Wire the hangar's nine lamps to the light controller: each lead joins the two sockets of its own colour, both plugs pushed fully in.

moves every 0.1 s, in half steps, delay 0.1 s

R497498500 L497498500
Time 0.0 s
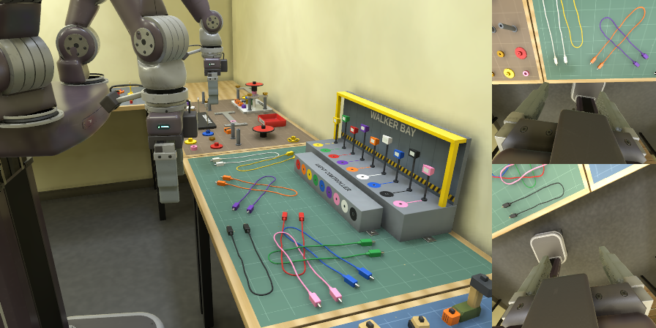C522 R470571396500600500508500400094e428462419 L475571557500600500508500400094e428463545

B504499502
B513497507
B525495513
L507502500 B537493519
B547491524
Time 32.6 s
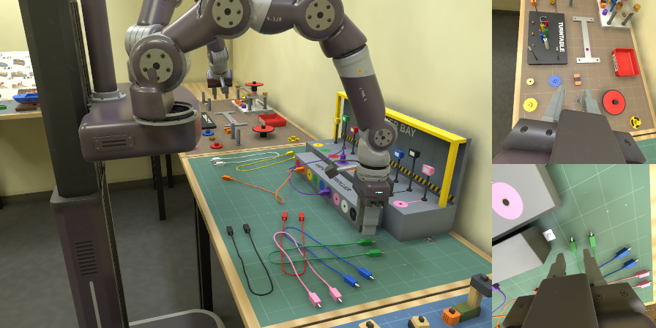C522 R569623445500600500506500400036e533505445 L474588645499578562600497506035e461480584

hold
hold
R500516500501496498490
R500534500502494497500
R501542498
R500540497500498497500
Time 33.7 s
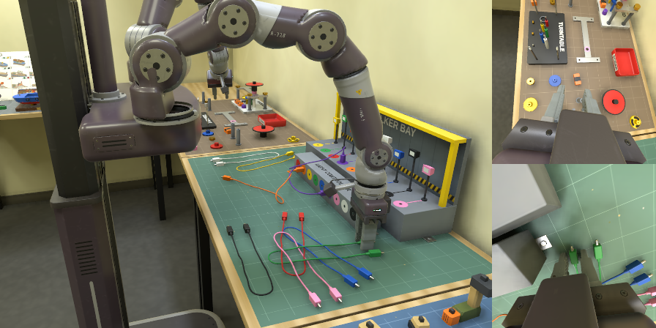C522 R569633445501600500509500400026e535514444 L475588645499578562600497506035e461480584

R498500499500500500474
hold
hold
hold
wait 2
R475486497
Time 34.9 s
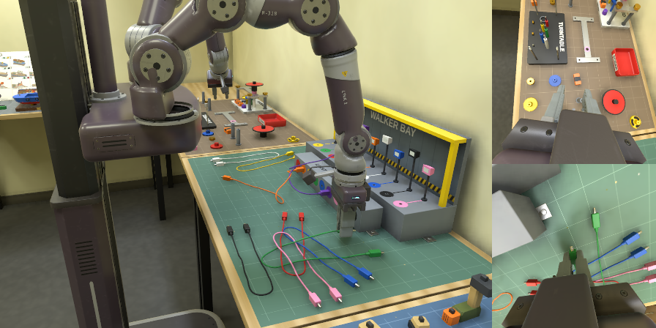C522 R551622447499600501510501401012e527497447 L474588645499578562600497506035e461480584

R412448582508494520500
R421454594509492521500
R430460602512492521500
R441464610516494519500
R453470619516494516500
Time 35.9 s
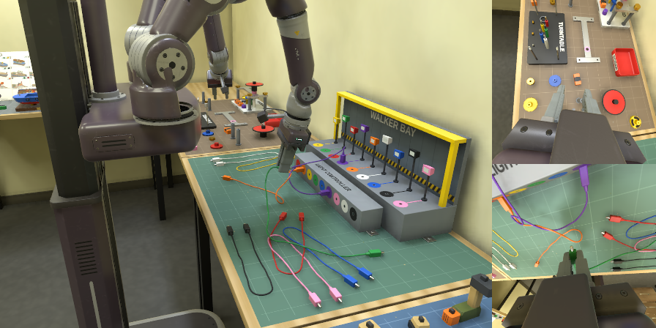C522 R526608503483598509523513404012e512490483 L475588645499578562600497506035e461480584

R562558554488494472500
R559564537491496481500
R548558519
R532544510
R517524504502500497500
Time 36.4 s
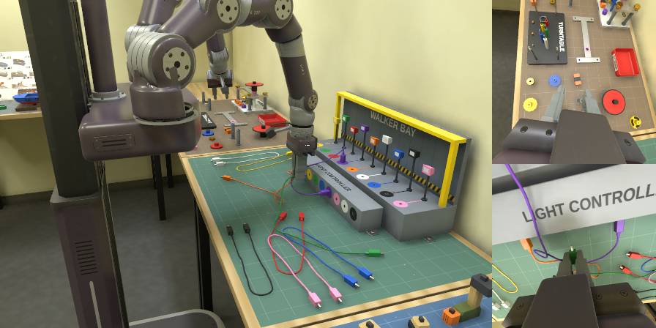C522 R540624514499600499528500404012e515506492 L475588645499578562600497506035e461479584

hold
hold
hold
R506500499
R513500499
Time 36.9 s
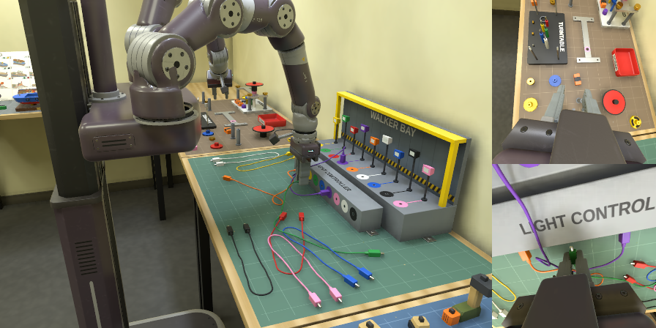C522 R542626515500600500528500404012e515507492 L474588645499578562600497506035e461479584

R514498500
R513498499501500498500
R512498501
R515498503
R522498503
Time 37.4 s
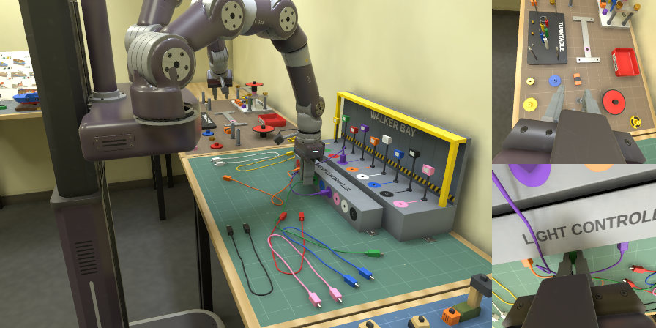C522 R546626516500600500528500404012e517509491 L474588645499578562600497506035e461479584

R527498507
R525498506
hold
hold
hold
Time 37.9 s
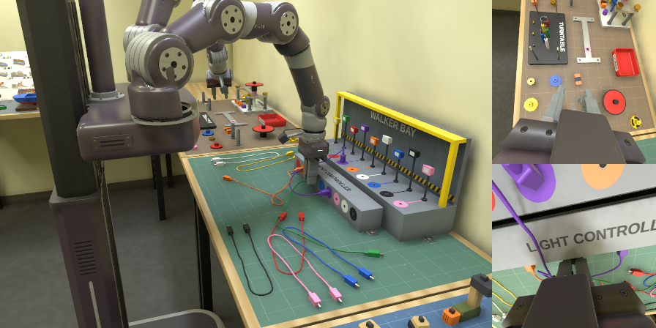C522 R548626516499600500529500404012e518511491 L474588645499578562600496506035e461480584

R506498502
R500496500501500496512
R498496499
R498496499501500498500
hold
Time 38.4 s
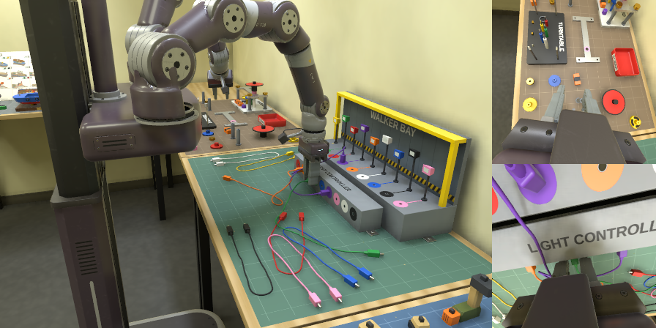C522 R548626516500600500528500404024e517510491 L475588645499578562600497506035e461480584

R495494497
R497480498
R498462499
R495436497504502501500
R490412490512506504500
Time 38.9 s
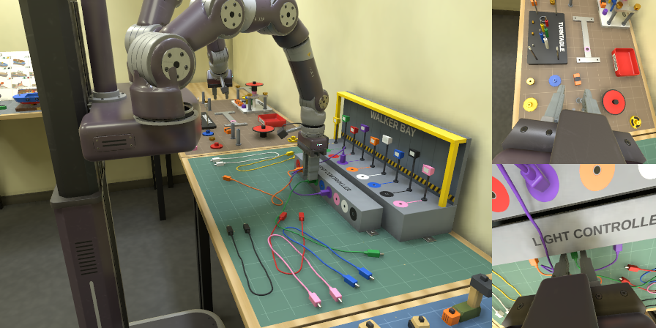C522 R547618516500600501528501404024e516502490 L475588645499578562600497506035e461479584

R483396476523514509500
R476390458534520514500
R473400434540526516500
R475418414540532516512
R482440397536534515500
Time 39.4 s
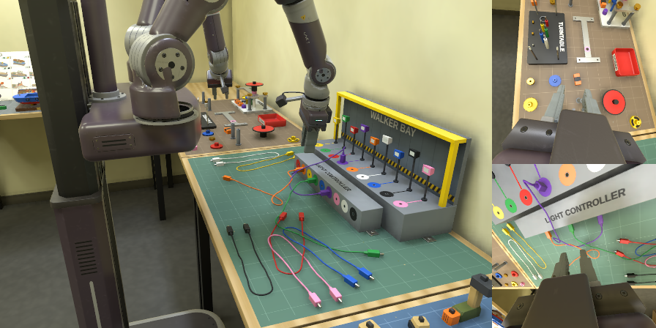C522 R542592503494595531506532405035e511478468 L474588645499578562600497506035e461479584

R490458385527536514500
R502478376515538510500
R510496372506538509500
R516510369496538509500
R523520367487540511500
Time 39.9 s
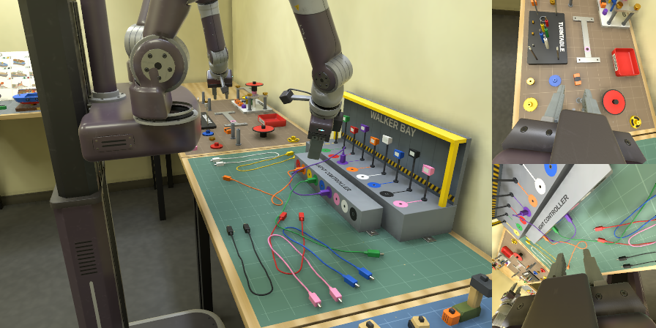C522 R544587470499590545472542414036e510474444 L474588645499578562600497506035e461480584

R529532369480540511500
R532542371476540510500
R536552376473542510500
R537560382470542511500
R536570386468542511500
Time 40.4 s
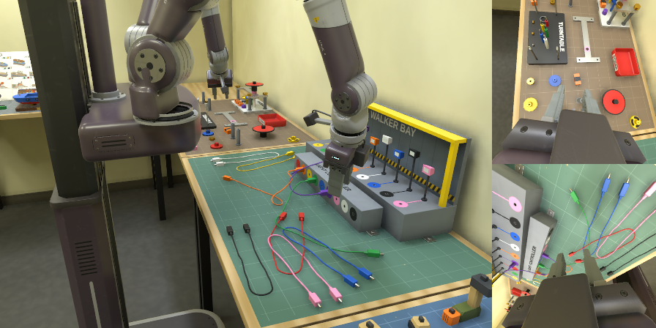C522 R553599437503597525438521425036e519482430 L475588645499578562600497506035e461480584

R536580398469540510500
R530588416470536508500
R521586439474530506500
R514574463482520502500
R507554483488510499500
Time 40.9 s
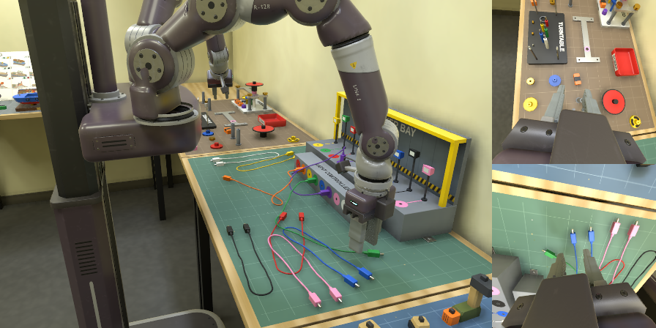C522 R561620418499600503418501443036e529501425 L475588645499578562600497506035e461480584

R500530493
hold
hold
hold
R500514500498502499490
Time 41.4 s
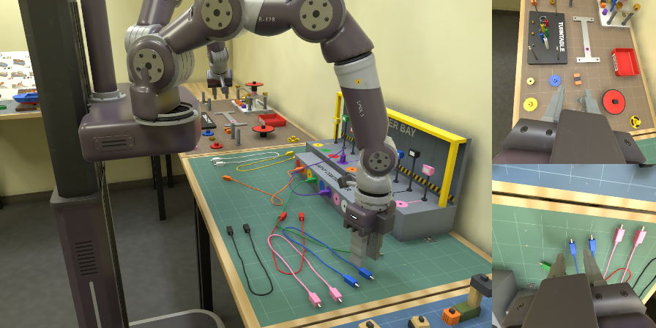C522 R561624418500600500417500445036e531504425 L475588645499578562600497506035e461480584

R502528501500504497500
R500534500500502497500
R501530498
R498524499
R498514499
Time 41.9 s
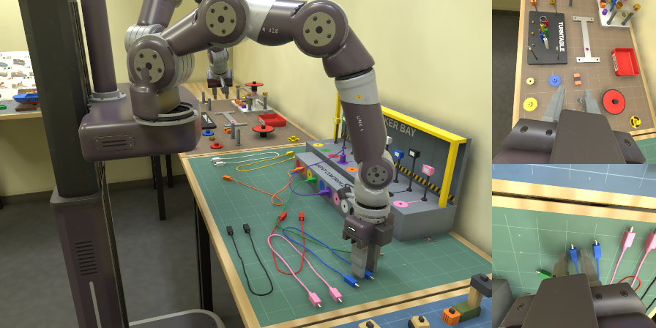C522 R561632418501600499416501446026e532511425 L475588645499578562600497506035e461480584

hold
hold
R498500499500500500474
hold
hold
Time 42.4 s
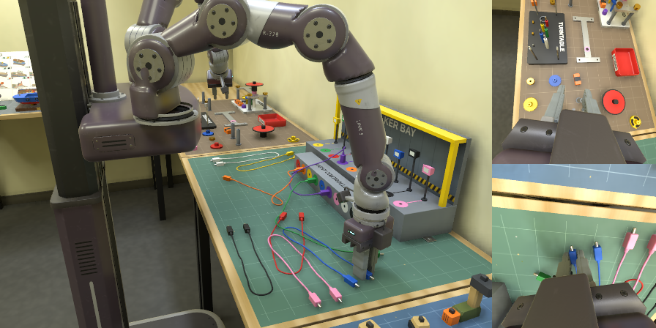C522 R561633418501600499416500446012e532512425 L475588645499578562600497506035e461480584

hold
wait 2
R497474508502496501500
R491446520504490505500
R476424547506482512500
R462416574511476515500
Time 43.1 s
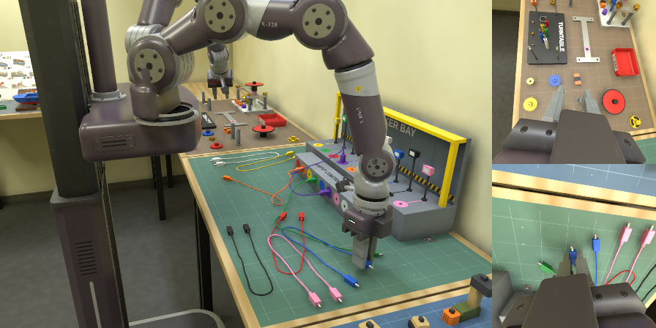C522 R559624423497600501420499440012e531503428 L475587645499578563600497506035e461480584

R456422594511472515500
R452434606511472513500
R450446612510470510500
R451456615508468506500
R455464615504468501500
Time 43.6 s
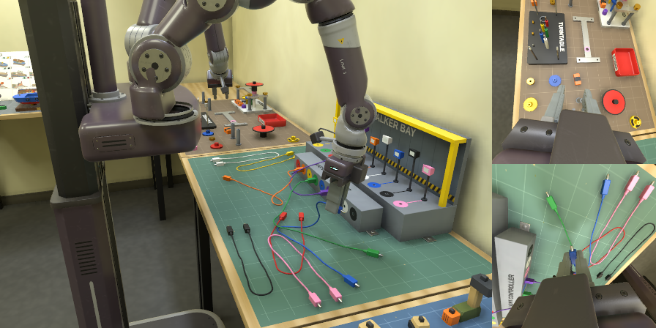C522 R547607450487599506439497420012e524487446 L475588645499578562600497506035e461480584

R457470616502466497500
R458476618500462493500
R462484620496456488500
R469496620495450487500
R479510620496442485500
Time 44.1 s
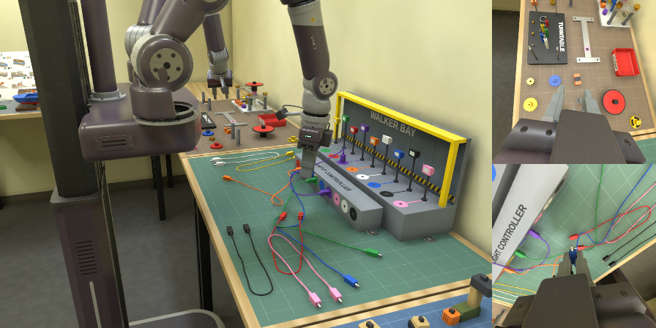C522 R537602482495600499474498404012e514481470 L474588645499578562600497506035e461480584

R497536608498434489500
R513560592502432494500
R529578562506444499500
R537584534507458500500
R534572514507478500500
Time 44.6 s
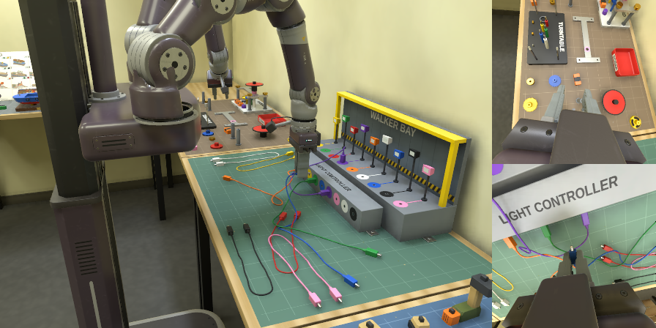C522 R541618503500600499525499403012e516498485 L475588645499578562600497506035e461479584

R523552506
R510526503501498498500
R503508500
hold
hold
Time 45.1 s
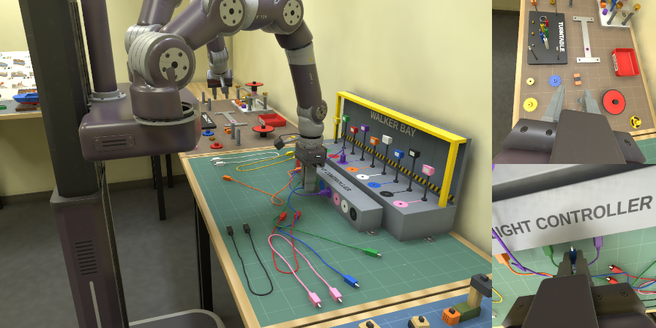C522 R544626504500600500529500404012e519505486 L474588645499578562600497506035e461479584

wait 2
R507500497
R514500498
R517498500
R516498502
R515498503
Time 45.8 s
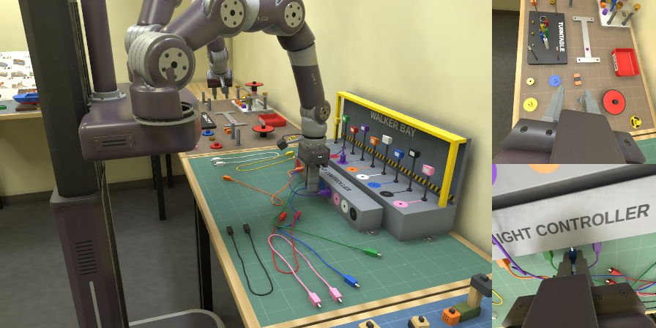C522 R547626505500600500529500404012e520507486 L475588645499578562600497506035e461479584

R517498504
R521498505
R530498506
R528498505
R524500505
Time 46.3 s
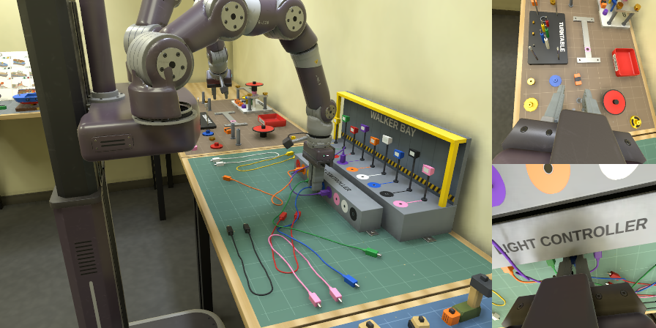C522 R550626506498600499529500404012e521509485 L474588645499578562600496506035e461480584

hold
hold
hold
R509498501
R500496500502500494512
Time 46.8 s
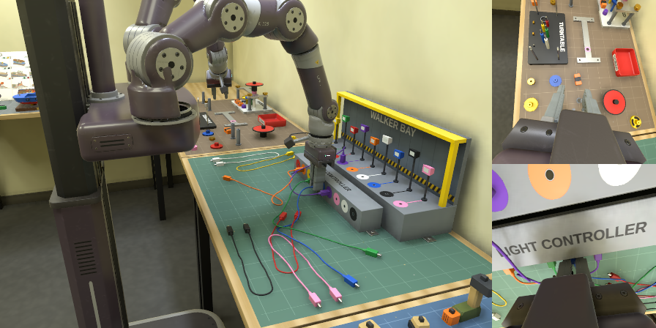C522 R551626506498600500529500404012e521509485 L474588645499578562600496506035e461480584

R497496500
R497494500501500498500
hold
R497494498
R500482497
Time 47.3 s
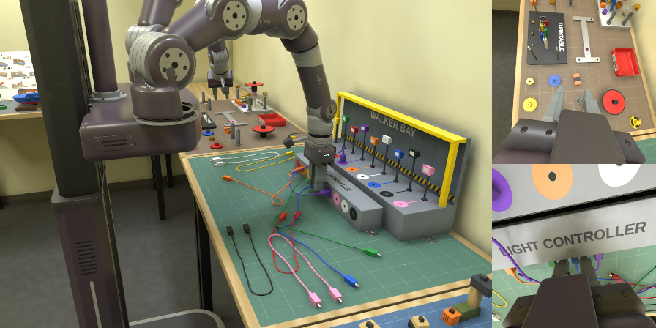C522 R551625506500600500529500404024e521507486 L475588645499578562600497506035e461479584

R500462497
R496438499
R490416500500504500500
R478398504499512502500
R461392509498520503500
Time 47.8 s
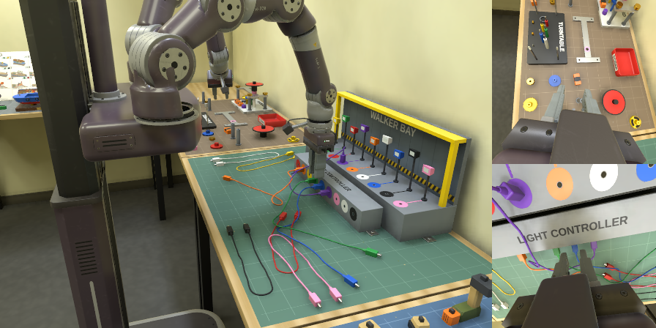C522 R549610506501600501527500404024e515492483 L475588645499578562600497506035e461479584

R435404523501528508500
R411422535506536516512
R393452547515540528500
R384480557523540536500
R383504562526538543500
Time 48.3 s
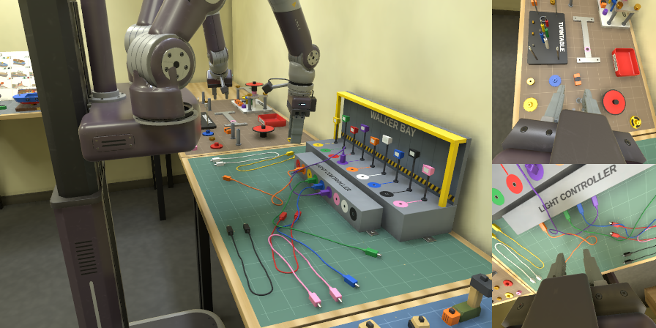C522 R528590516487599509496508400036e503477483 L474588645499578562600497506035e461480584

R383520562525536545500
R388534561519536543500
R396548556509532539500
R405564551501528533500
R417576544496526529500
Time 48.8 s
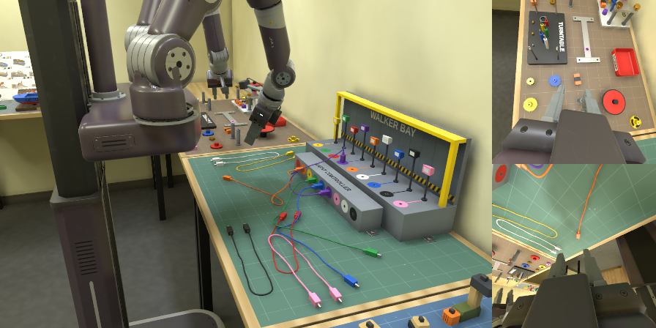C522 R499599531460587530460513409036e501488492 L474588645499578562600497506035e461480584

R437584534494522523500
R455584522494518515500
R473572510496512509500
R486554502497506505500
R496528499
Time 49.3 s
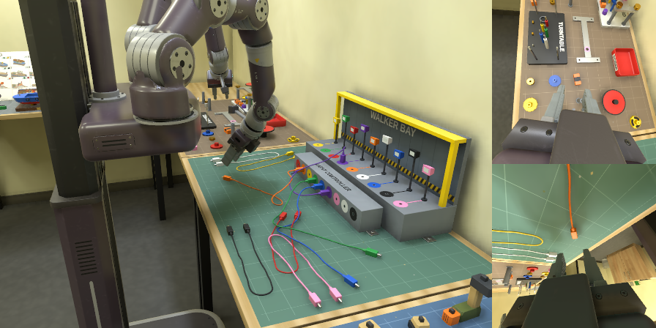C522 R486620538452582531445500416036e501508502 L475588645499578562600497506035e461479584

R498508499
hold
hold
R497514493501500498490
R495530489501500496500
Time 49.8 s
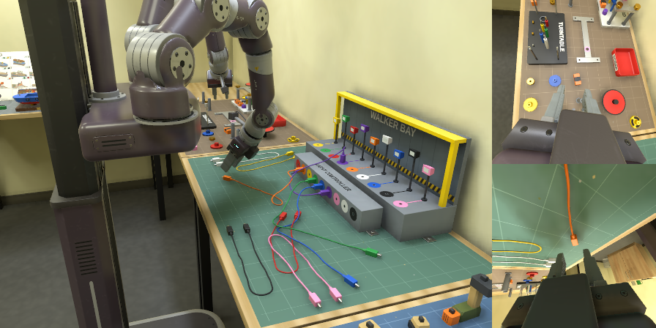C522 R486622538452582531445500417036e501510502 L474588645499578562600497506035e461479584

R496536492
R498532496
R500524497
R500514497
R498506499
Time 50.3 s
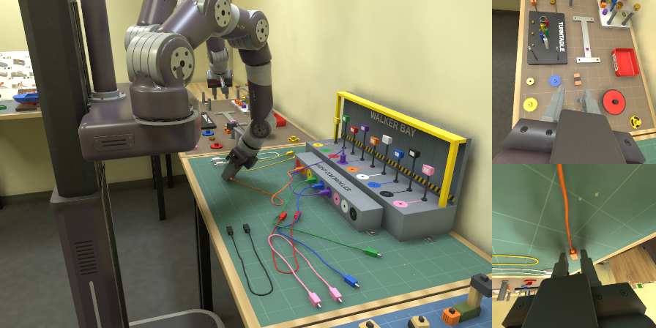C522 R485631537453583531445501416026e501516503 L475588645499578562600497506035e461479584

R498500499
R498500499500498500474
hold
hold
hold
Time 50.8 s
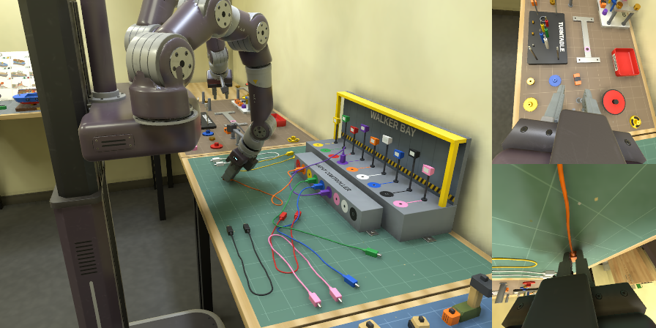C522 R485631537453583531446500416012e501517503 L474588645499578562600497506035e461480584

hold
hold
R500474497
R505444496501500498500
R518414488501498491500e500412486 Le498500499
R535398478500496483500
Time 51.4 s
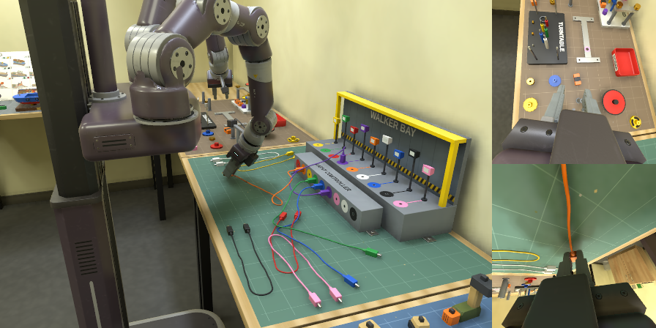C522 R486624537454583531446502416012e501506501 L475588645499578562600497506035e461480584

R554398469497496476500
R569406461498494469500
R584418454498494462500
R596432448495494455500
R606446443494494447500
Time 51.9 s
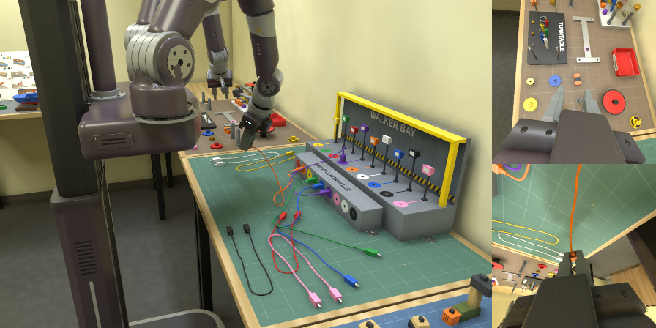C522 R505599528478593530452516414012e499480488 L475588645499578562600497506035e461480584

R614456443491494440500
R618464441487496432500
R620474441484496430500
R622484442479496429500
R623492447475498431500e513530509 Le502500501
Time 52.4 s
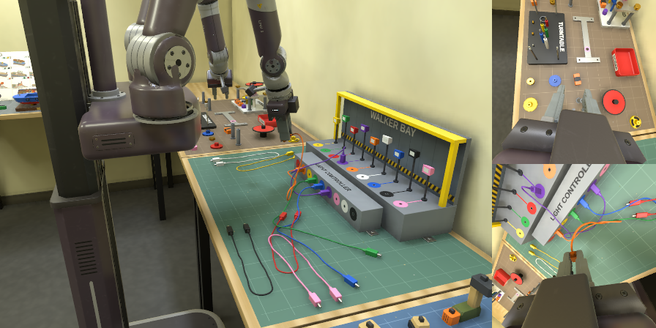C522 R536589513531593521471530409012e496474480 L474588645499578562600497506035e461480584

R623504455469498434500
R623516462462500439500
R609528481461500451500
R589540502465502463500
R565544522471502472500
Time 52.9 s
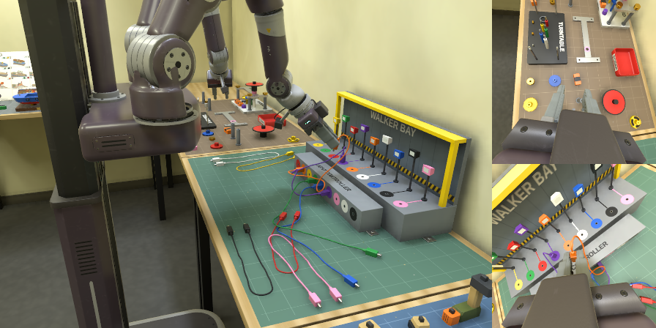C522 R567594506573568497485512402012e506493490 L475588645499578562600497506035e461480584

R543542533479502481500
R527536534488500489500
R515528530495498494500
R507516517
hold
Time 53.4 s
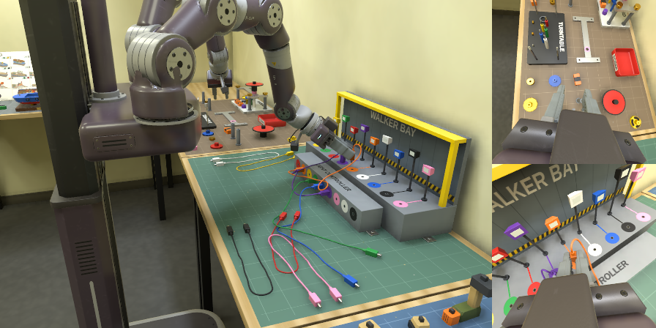C522 R577604514581558487484500401012e508509498 L474588645499578562600497506035e461479584

R498498499500500500500
hold
hold
R499500494498500499500
R503502490496502499500
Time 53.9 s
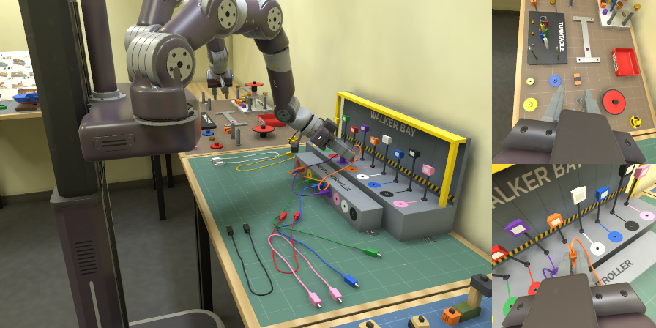C522 R577604514581557487484500401012e508509499 L474588645499578562600497506035e461480584

R501508491
R499510494
R498510496
R498510499
R498512499
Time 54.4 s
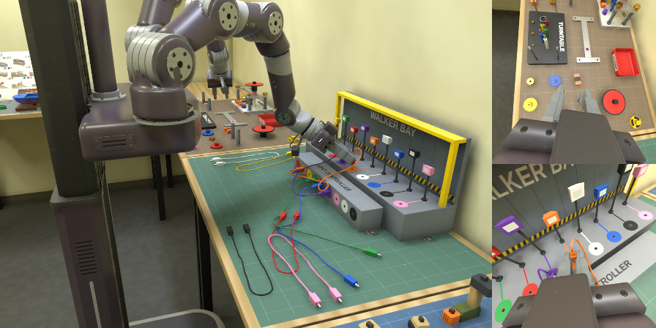C522 R577607513581557485483498401012e509512499 L475588645499578562600497506035e461479584

R500512497
R500508497
hold
hold
hold
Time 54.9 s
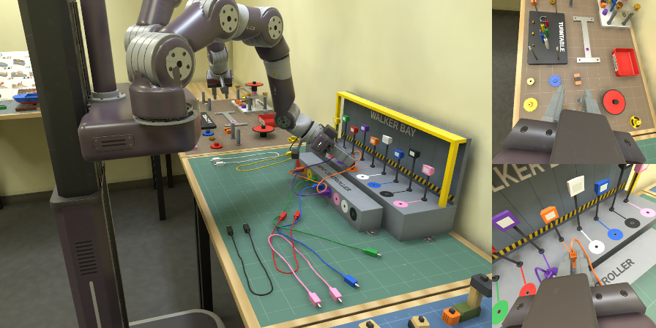C522 R577609513581556485483498401012e509514499 L474588645499578562600497506035e461480584

R498510496
R498514496
R498520496
R500524497
R500524497
hold
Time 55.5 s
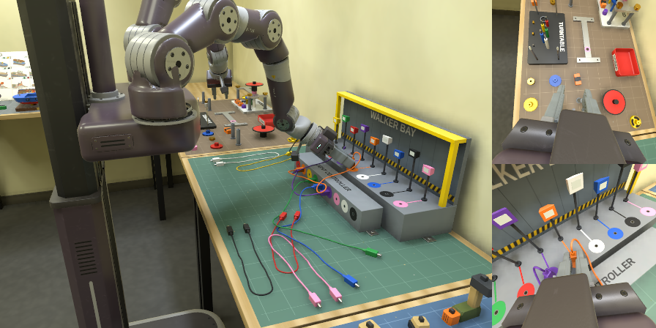C522 R577610513582555485483498401012e509516500 L474588645499578562600496506035e461480584

hold
R498506499
R496498499501498506512
hold
R498494499
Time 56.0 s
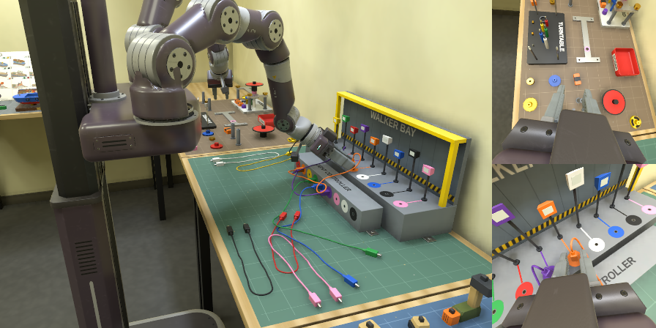C522 R577611513581557485484498401024e509515500 L475588645499578562600497506035e461480584

hold
R494494498
R482484502
R469468502503502500500
R465448495515512503500
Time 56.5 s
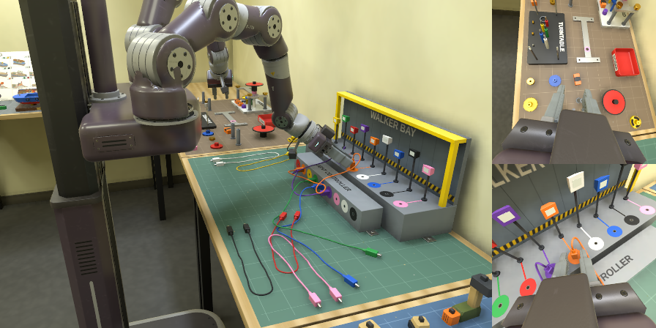C522 R573607514581557486484499401024e507511500 L475588645499578562600497506035e461479584

R471434479531522508500
R481440457544534511500
R492456435551542514500
R500476424554548514500
R502488418554554511512
